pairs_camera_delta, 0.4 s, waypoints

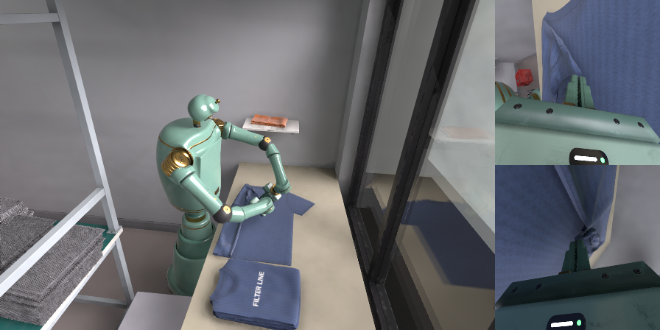R 36 253 1749, -30 18 94, -68 -73 -7, 2. L 97 200 1847, -53 38 76, 62 78 3, 3. Base. Camera 1877, 1 -88 -47

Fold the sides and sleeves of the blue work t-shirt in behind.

R: position x=+1 y=+2 z=-2 rotation rx=+0.0 ry=+0.5 rz=+0.3 grip=-2 | L: position x=+3 y=+1 z=-2 rotation rx=-0.5 ry=+0.4 rz=+0.3 grip=-2 | base forward=+0 left=+0 turn_left=+0.0
